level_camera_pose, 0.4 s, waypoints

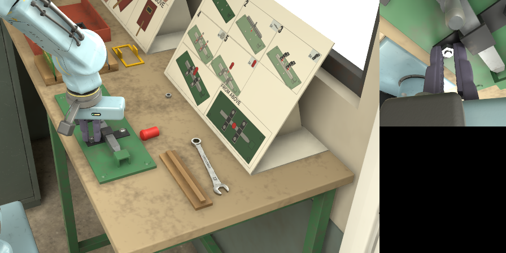R -194 721 931, 1 100 1, 100 -1 -2, 12. Camera 1667, 1 60 80, 100 -2 0
R452680483501600501600499498012

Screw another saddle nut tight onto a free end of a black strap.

R452680484500600501565501424000
